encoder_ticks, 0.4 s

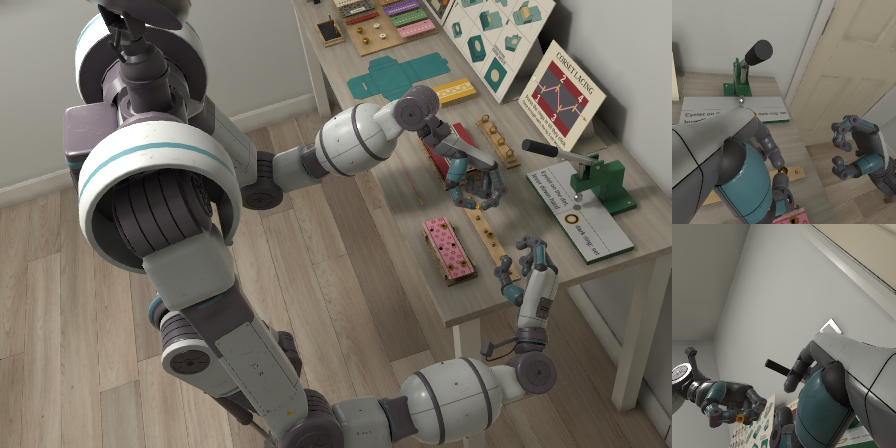R joints 16 21 -10 77 144 -65 -62, 602 -139 125, 0 100 -2, 70 1 71, 11, tips 24 36 134, 26 80 136, 9 55 92. L joints 22 12 -17 113 41 -83 42, 571 -19 139, -27 -66 -70, -96 11 26, 0, tips 25 -49 132, 27 -79 135, 9 -55 79. Torso joints 557. Base. Camera 189 -1028 1293, 6 69 -72, 95 -26 -17
2236,2292,1937,2928,3690,1305,1343,11,24,36,134,26,80,136,9,55,92,2296,2187,1857,3334,2516,1107,2530,0,25,-49,132,27,-79,135,9,-55,79,557,0,0,2048

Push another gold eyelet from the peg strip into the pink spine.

2236,2292,1938,2928,3691,1304,1343,11,24,36,134,26,80,136,9,54,92,2258,2184,1893,3319,2587,1159,2646,0,25,-53,131,27,-74,133,9,-56,78,557,0,0,2048
